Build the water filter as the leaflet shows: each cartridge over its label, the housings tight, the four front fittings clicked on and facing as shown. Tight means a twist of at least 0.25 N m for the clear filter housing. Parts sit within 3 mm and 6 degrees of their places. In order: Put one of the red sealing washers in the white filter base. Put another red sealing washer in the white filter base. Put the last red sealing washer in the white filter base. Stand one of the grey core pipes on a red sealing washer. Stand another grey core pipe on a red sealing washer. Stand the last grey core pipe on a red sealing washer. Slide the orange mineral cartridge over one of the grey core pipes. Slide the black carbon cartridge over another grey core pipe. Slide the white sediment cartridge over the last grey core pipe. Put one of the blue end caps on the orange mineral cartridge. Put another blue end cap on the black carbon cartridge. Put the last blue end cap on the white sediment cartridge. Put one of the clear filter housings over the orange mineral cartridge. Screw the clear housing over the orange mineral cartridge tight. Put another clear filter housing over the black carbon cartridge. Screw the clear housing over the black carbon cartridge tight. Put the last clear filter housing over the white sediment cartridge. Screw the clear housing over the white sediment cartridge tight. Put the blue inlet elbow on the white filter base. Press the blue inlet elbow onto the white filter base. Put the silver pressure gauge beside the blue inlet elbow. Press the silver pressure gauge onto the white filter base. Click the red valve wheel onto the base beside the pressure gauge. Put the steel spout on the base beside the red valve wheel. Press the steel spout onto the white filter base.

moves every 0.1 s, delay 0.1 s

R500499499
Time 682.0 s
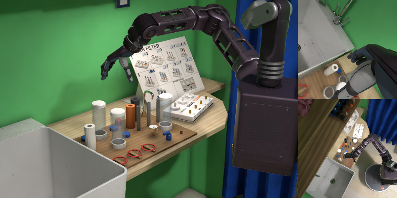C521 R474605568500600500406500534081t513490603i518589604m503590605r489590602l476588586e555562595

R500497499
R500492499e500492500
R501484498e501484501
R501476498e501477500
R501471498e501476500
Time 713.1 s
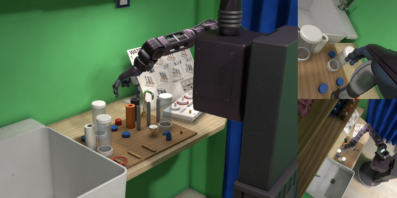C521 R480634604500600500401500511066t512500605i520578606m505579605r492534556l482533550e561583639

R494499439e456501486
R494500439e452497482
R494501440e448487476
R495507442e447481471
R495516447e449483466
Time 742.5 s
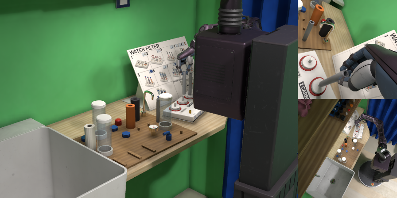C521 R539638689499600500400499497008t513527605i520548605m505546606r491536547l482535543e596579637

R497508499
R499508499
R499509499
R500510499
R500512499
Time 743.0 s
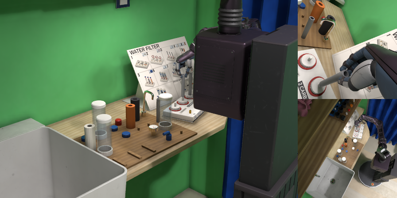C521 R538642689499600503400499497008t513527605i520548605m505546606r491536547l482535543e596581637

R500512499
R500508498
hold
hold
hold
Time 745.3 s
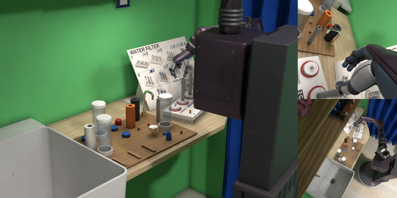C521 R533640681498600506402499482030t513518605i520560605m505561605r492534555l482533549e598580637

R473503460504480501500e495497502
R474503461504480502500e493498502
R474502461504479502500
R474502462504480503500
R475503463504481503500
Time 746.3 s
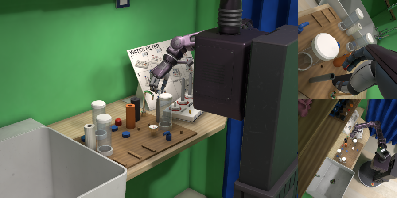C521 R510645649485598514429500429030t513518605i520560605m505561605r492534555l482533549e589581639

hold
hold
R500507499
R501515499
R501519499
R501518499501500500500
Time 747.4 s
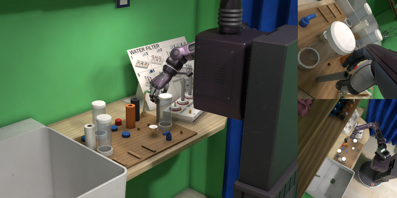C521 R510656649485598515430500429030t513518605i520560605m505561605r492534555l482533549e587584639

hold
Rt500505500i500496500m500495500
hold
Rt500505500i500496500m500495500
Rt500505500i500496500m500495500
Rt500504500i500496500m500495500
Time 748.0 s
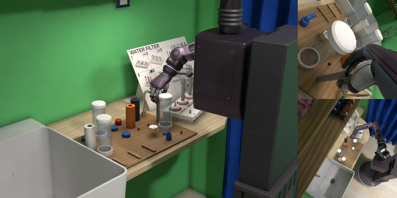C521 R510656649485598515430500429021t513523605i520556605m505556605r492534555l482533549e587584639

Rt500504500i500496500m500495500
Rt500504500i500496500m500495500
Rt500505500i500496500m500495500
Rt499500500i500495500m500500499
Ri500495500m500501499
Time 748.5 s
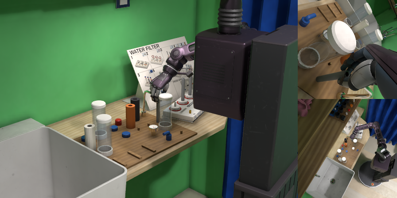C521 R510656649485598515430500429011t513527605i520551605m505550606r492534555l482533549e587584639

Rt500506498i500499499m500497498
Rt502512497i499499499m500494499r500500498l501500499
R500497499t502511497m500495499l501500498
R500486499i499497499m499495498r500500497
R500472499t501509497m499494497l501500498
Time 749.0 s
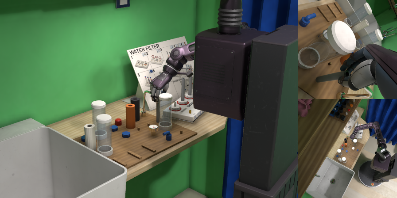C521 R510655649485598515430500429010t513528605i520550605m506550606r492534554l482533549e587584639

R501457501t500509497r500500498l501500498
R505451505500501500500m500494498r500500498
R517462518500503500500
R529479531500504500500t500510497i499495498r500500498l500500498
R537492539499505500500t500511497m500493497r500500498
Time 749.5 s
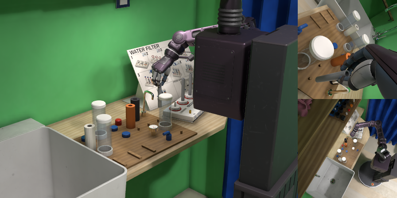C521 R513637652485598515428500430009t514528604i520550605m505550606r492534551l483533546e593579638

R536498538499505499500t499509498i499496499m500494498r500500498
R529503530500505499500i500497499m500494497r500501498l500501499e507499499
R519507520t500510497
R510505511
hold
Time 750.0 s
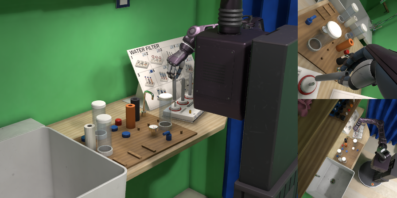C521 R528637669487598516423500436009t513528605i520549605m506550606r492535549l482533544e598579637

hold
hold
hold
R500504498502501501500
R500508498503501501500
R500509498
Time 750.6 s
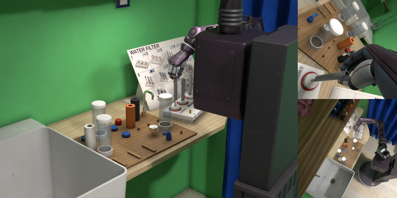C521 R529638670486598517423500436009t513528605i520549605m506550605r492535548l482534544e598579637

R500508498
R499509499
R499511499501500500500
R500512499
R500512499
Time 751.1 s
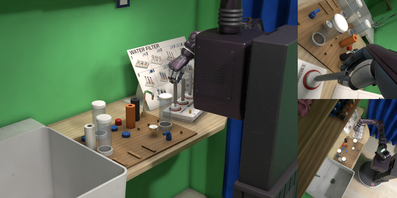C521 R529643670486597519423501436009t513528605i520549605m506550605r492535548l482534544e598580637

R500508499
hold
Rm499493497r500501499l500501499
R500501499t501511497m499492497
Rt501512496i499497499m499492496
Rt500506498i500498499m500496498
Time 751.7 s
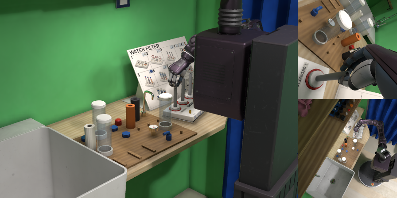C521 R529646670486597519423501437009t513528605i520549605m505549605r492536548l482535543e598581637

Rt500499500i501500500m501500500r500499501l500499501
R499500499t500498500i500503500m500503500
Rt500496500i500505500m500505500
Rt500490500i500511501m500511500r500500502l500500501
R500499499t500480500i500521501m500521500r500498502l500499503
Rm500518500r500499505
Rt500489500l501498503
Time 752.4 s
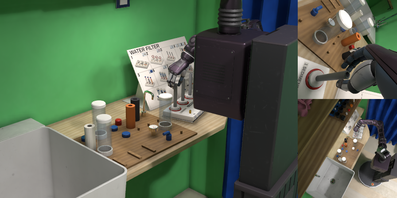C521 R529647670486597519423502436039t513513605i521565606m506565605r492534550l482533545e598581637

Rl501500503
Rr500500502
Rl500501502
Rr500500502
Rl500500501
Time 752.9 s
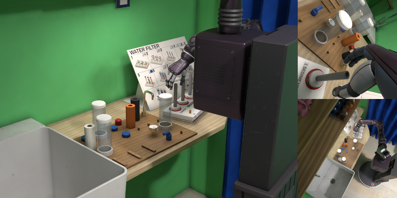C521 R529646670486597519423502436054t513506605i520572606m506573605r492533555l482533549e598581637

hold
R500492498t500500499
R499478498
R491468493499503500500
R477468484497507499500
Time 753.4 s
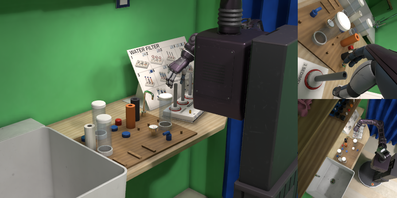C521 R529641670486597519423501437053t513507604i520572606m506573605r492534556l482533550e599580636

R464479475495511498500e490492504
R455496469495514497500e481494506
R452509467494516497500e475497507
R451514466494516497500e469499508
R452514467493516498500e465499507
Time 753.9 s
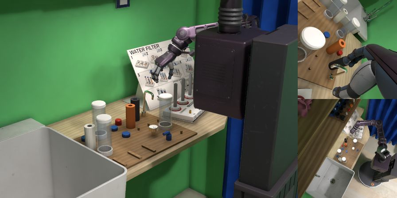C521 R512636658493599514412501452054t513506604i520572606m506573605r492534556l482533550e593577638

R451513466493516499500e463498505
R452513466493516499500e458497502
R453513467494516499500
R460514472495513499500
R471516479496510500500
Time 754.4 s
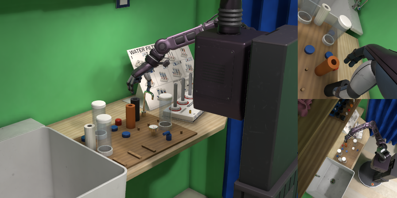C521 R489643642499600504403500477054t513506604i520572606m506573605r492534556l482533550e572576640

R485514488498506500500
R495507494
hold
hold
R500500499
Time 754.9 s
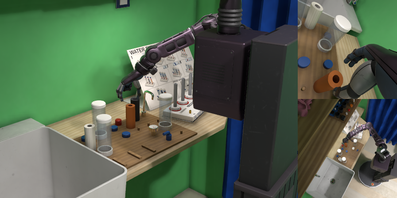C521 R481649636500600500401500487054t513506604i520572606m506573605r492534556l482533550e564577640

R500501499
R500508499
R501515499
R501518500499500500500
R501517500
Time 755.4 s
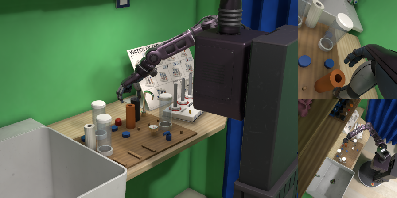C521 R481652636500600500401500487054t513506604i520572606m506573605r492534556l482533550e563579639

R501515499
R501514498e495505499
R500509498
hold
hold
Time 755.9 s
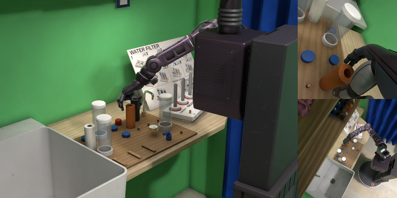C521 R481659636500600499401500487054t513506604i520572606m506573605r492534556l482533550e561582639

hold
Rt500506500i500496500m500495500
hold
Rt500506500i500496500m500495500
Rt500505500i500495500m500495500
Rt500504500i500495500m500495500
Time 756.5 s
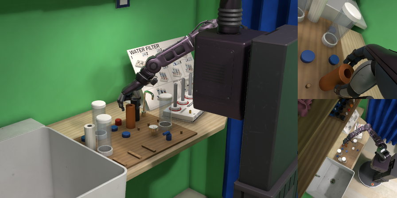C521 R481659636500600499401500487044t513512604i520568606m506568605r492534556l482533550e561582639

Rt500504500i500495500m500495500
Rt500504500i500494500m500495500
Ri500494500m500495500
Rt500498500i500494500m499500500
Rt500505499i499497499m500498499r500500499
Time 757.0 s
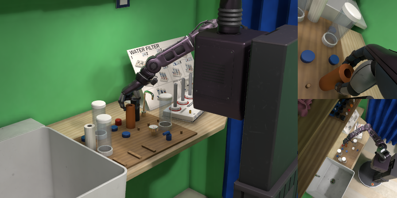C521 R481659636500600499401500487034t513515604i520561606m506562605r492534556l482533550e561582639

Rt501515497i499495498m500495498r500500498l500500498
Rt502524495i498491498m500490497r500500497
R500497499t502523494i499490497l501500498
R500485499t502522494i499488497m499489496r500500498l501500498
R500471499m499488496r500500498
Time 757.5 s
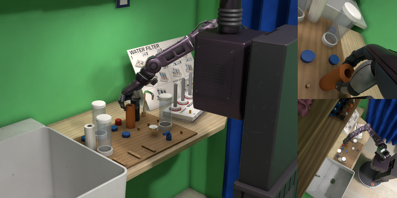C521 R481659636500600499401500487032t513517604i520561605m505561605r492534553l482533548e561582639

R502456499r500500498l500500498
R504446501r500500498l500500498
R509442506500502500500e522472501
R514443512500504501500r500500498l500500498
R521450519500507501500
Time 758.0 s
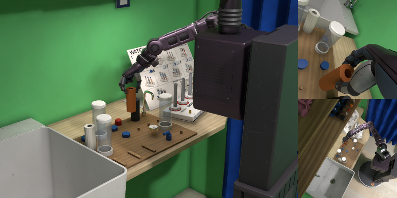C521 R482638638499600500401499488031t513517604i521560605m505561605r492533550l483533545e568572640

R527456525500508501500
R533464531501510502500t501522494r499501498l500501499
R537470534501511502500
R540477536500512502500e539500494
R540482537500512502500
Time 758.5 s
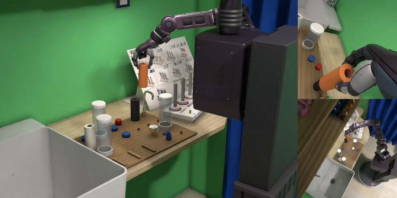C521 R496618652496600501400496503031t513517604i521560605m505561605r492534548l482534543e586567639

R541487539501513503500
R543490540501513502500
R543493540501513502500
R543496540501513502500
R542501540501513502500
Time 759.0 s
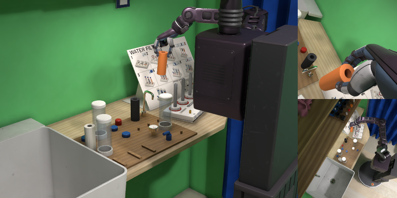C521 R519611674492600503404491526031t513517604i521560605m505561605r491534548l482534543e604572635

R542504540501513502500
R541507539502513502500
R542508539502513502500
R541510539502513502500
R538509537502512502500
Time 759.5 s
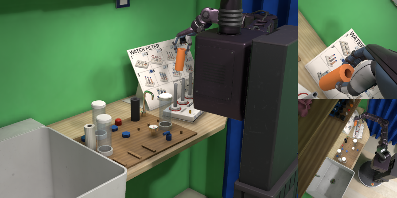C521 R540614694489599506412487547031t513517604i521560605m505561605r491534548l482534543e610575632

R530511528502510502500
R521511519501507501500
R510508508
hold
hold
